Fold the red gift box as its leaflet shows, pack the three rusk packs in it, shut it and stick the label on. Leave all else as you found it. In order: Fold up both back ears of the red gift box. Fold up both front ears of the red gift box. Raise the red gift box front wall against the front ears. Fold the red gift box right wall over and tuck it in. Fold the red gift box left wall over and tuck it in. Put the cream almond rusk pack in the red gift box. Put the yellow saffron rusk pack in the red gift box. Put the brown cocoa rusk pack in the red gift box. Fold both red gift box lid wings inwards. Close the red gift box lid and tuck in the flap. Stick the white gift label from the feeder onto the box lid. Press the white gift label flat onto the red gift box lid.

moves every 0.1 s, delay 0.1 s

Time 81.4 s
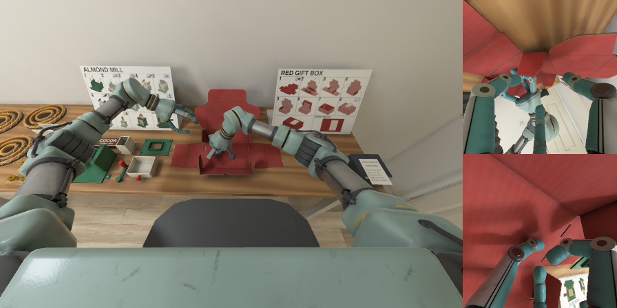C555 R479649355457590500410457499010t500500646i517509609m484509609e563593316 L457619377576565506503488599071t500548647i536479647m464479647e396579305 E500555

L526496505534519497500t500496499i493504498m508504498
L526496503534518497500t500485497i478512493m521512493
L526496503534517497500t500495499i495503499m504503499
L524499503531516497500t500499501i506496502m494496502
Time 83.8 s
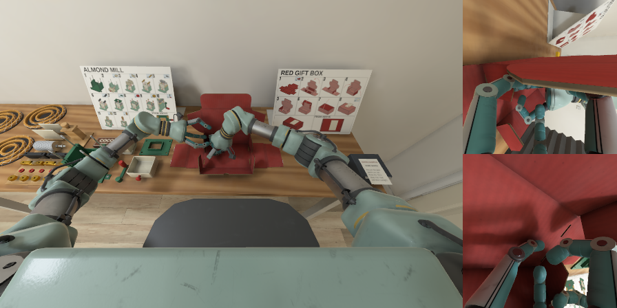C555 R479649355457590500410457499010t500500646i517509609m484509609e563593316 L473627360590541514530418549059t500539647i531484646m466480647e391599288 E500555

hold
L502505498499500500500i503489501
L502504498i504488501
Li505486501
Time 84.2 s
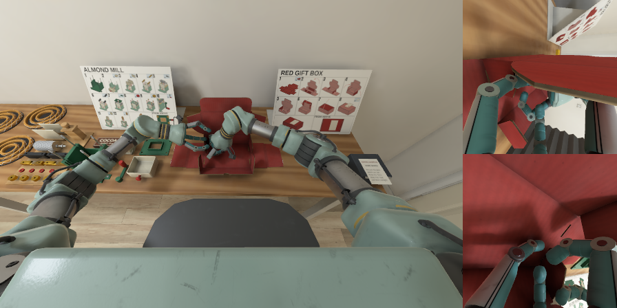C555 R479649355457590500410457499010t500500646i517509609m484509609e563593316 L473628359590541514530418548058t500539647i530486646m466480647e391599287 E500555

Li505485502
R504504498t500480509 Li506484502
R509487498 L502505499
R516466497 Li507483501
R521451489501500502500 L502506499i508482501
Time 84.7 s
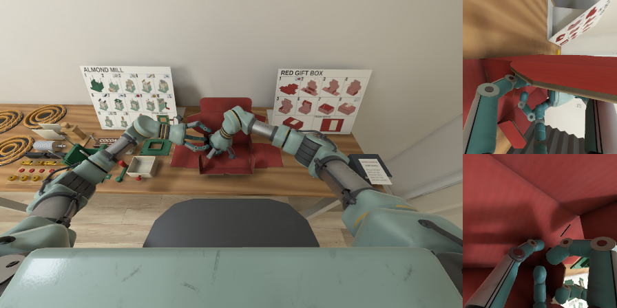C555 R480647355458591500409458499014t500493650i517509609m484509609e566591317 L473627359590541514530417548058t500539647i530485646m466480647e391599287 E500555

R519446477503499505500t500499500 L503506498i509481501
R515457459506499509500t500515494 L503507497i511480502
R509469446508498512500t500517493 Li512480502
R506479438509498515500 Li513479501
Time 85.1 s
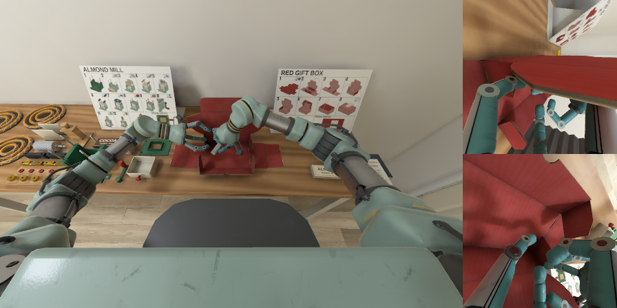C555 R486631346452588504412452496015t500491651i517509609m484509609e581589314 L473627359590541514530417548058t500539647i529485646m466480647e391599286 E500555

R503485437509498515500t500505497 L502508498i514478501
R498497439509498514500 L502508498i514477501
R490512444509499512500t500501499 Li515476501
R482531458509500509500e500542466 Li516476501
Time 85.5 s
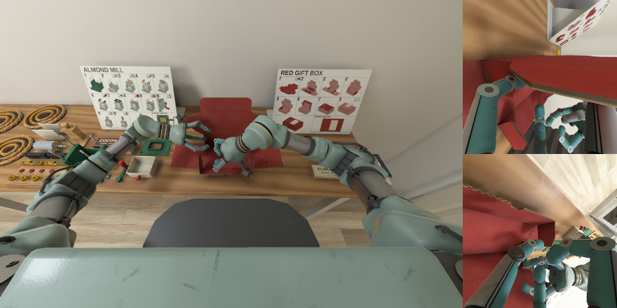C555 R486627325437577512422438488010t500500647i517509609m484509609e590601304 L473627359590541514530417547058t500539647i530484646m466480647e391599287 E500555

R477542475507501506500e490539470 Li516475501
R482540497505501503500e488527480 Li517474501
R490530514e491513492 Li518474500
R497513523499499499500 Li518473500
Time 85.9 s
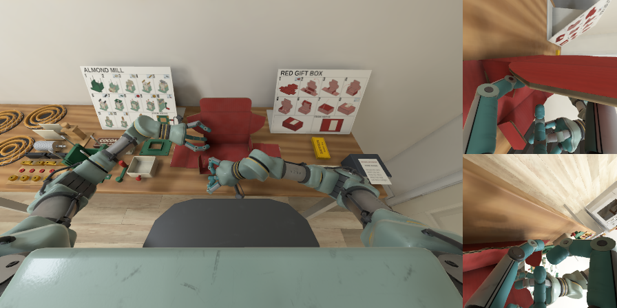C555 R480639317432571518426434484010t500500646i517509609m484509609e588611296 L473627360590541514530417547059t500539647i530484646m466480647e391599287 E500555

R499500525495498498500 Li519473500
R500490525490496498500 Li519472500
R501487526488496498500 Li520472499
R501487527486495499500 Li521471499
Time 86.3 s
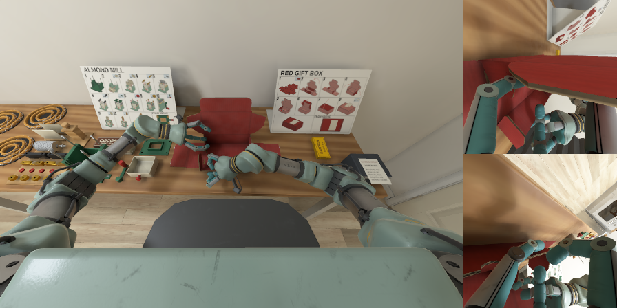C555 R479641326433574512426435486010t500500646i517509609m484509609e585606302 L473627360590541514530417547059t500539647i531483646m466480647e391599287 E500555

R501489526486495500500
R501492519490496501500 Li521471499
Rt500500501 Li522470498
hold
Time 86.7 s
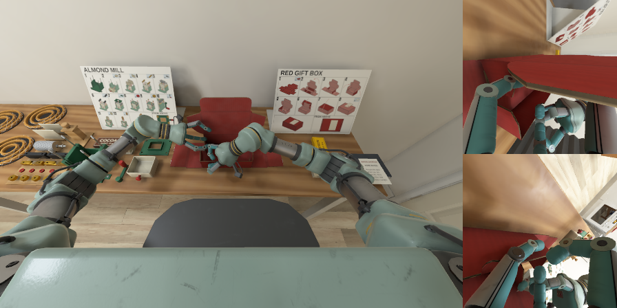C555 R479638333433574498426433492010t500500646i517509609m484509609e582601307 L473627360590541514530417547060t500539647i531483646m466480647e391599287 E500555

Li523470498
R500498500500499500500 Li523470498
Rt500501499 Li523470498
Li523469498
L500511498498501499500t500499500i511484501m501500500
R500499501 L499512496504504499500t500494498i496499499m507504498
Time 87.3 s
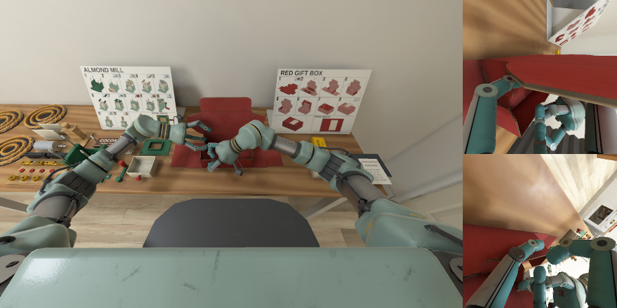C555 R479637334433574497426433492010t500500647i517509609m484509609e582601307 L473627360590541514530417547060t500539647i532482646m466480647e391599287 E500555

L498512494510508498500t500486497i485507496m517510495
L499510492515512498500t500480494i478510492m524514491
R500498500 L499505491517513497500t500504502i507492503m495497502
L498501492518513498500t500511503i514491504
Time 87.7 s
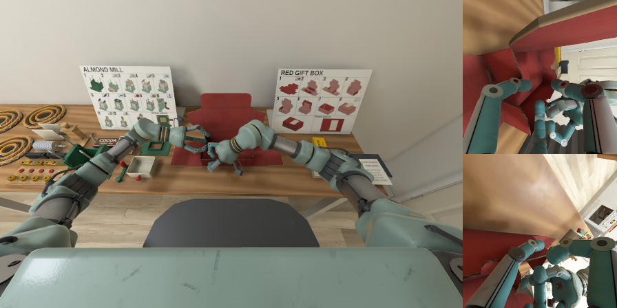C555 R479637333433574497426433492010t500500647i517509609m484509609e582601306 L472630357592538510533411533023t500523643i516491641m484491641e392601285 E500555

L498501491518512498500i515491505
R501499498 L499502493518508499500
L501503495516503500500m498499500
L502502497511500501500
